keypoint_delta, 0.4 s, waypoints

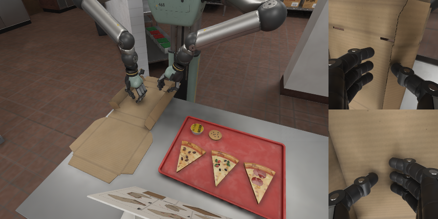R -170 628 799, 0 100 -2, 92 -1 -40, 17, tips 0 -17 142, 23 17 144, 0 18 145, -23 18 145. L -5 592 830, -39 91 16, 84 42 -35, 27, tips 0 21 144, 23 -22 146, 0 -23 146, -23 -23 147. Base. Camera 1526, -2 67 74, 100 3 0

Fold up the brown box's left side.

R500511503488499506511499497t500494502i500505502m500504502r500504502 L549506525508502496515511493t500495500i500500500m500500500r500500501 B500500500
